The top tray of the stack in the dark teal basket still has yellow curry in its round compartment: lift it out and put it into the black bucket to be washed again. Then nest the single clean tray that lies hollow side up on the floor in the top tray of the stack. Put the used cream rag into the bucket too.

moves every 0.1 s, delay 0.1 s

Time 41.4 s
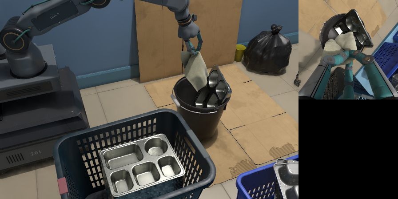C540 R552673534537593503551482416000t500496648i506504649m491507648e451603528

R506557489t500519488i477486482m521486485
R502559496t500518490i479487485m520487487
R500560499
R499560500
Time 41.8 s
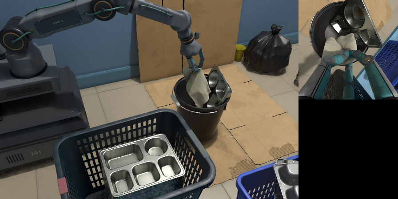C540 R554693531537593502550482415000t500496648i506504649m491507648e455613527

R499559501
R500557500
R500554500
R500551500
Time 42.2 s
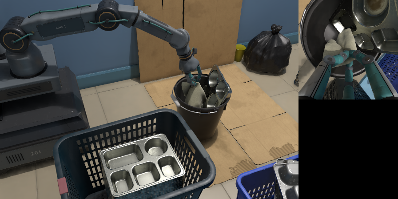C540 R554713531537593502550482415000t500496648i506504649m491507648e458625527

R500549500
R500548500
R500545500
R499540500
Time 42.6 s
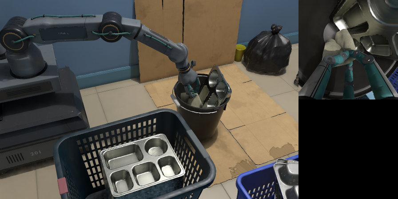C540 R554730531537593502550482415000t500496648i506504649m491507648e459639527

R499526500
hold
R500502500
hold
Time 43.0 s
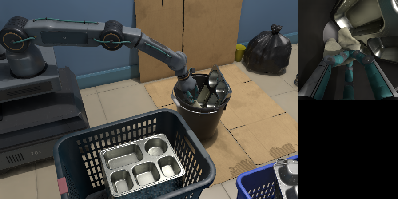C540 R554737531537593502550481415000t500496648i506504649m491507648e459645527

R500499500
hold
hold
R500498500
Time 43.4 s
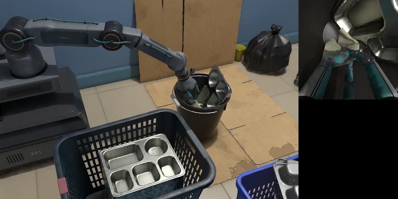C540 R554737531537593502550481415000t500496648i506504649m491507648e459645527

R500497500t500510493i485490489m514490491
Rt500488499i505502496m496500497
R500497500t500473499i523513498m480510499
R500497500t500466500i525515499m475514500
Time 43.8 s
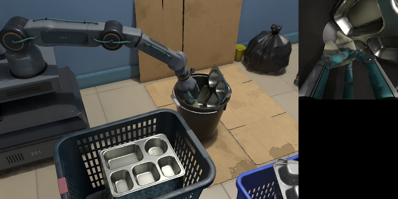C540 R554737531537593502550481415013t500485647i511506646m486508646e459645527

R500497500t500476499i524514501
R500497500t500489499i512507500m490506500
R499495500
R499484500
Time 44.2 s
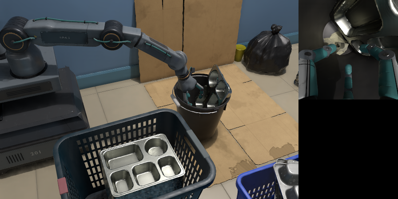C540 R554736531537593502550481415061t500461647i533519647m467520647e459644527

R499471500
R498455500
R496445500
R491438499
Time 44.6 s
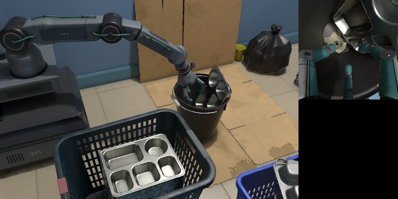C540 R553724531538593502550481415062t500461647i534520647m466520647e459632527

R486435499
R479433499
R474432499
R470432499
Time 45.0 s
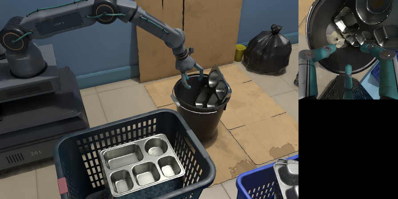C540 R548702531538592502550481415062t500461647i534520647m466520647e453608527

R468435499
R472444499
R477455499
R486472500
